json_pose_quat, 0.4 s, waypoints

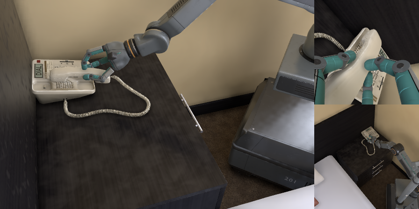R 731 527 240, 73 58 -36, 68 -60 42, 23, tips 0 -28 145, 3 3 138, -22 15 145. Camera 163 1121 815, 34 -65 -68, -89 -46 1
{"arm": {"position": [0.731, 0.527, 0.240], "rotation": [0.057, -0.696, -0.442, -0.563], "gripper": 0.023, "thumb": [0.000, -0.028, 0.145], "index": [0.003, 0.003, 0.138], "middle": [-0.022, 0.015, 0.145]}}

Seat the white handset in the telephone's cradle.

{"arm": {"position": [0.780, 0.547, 0.219], "rotation": [0.088, -0.651, -0.483, -0.579], "gripper": 0.008, "thumb": [0.000, 0.005, 0.126], "index": [0.001, 0.002, 0.138], "middle": [0.007, -0.020, 0.116]}}
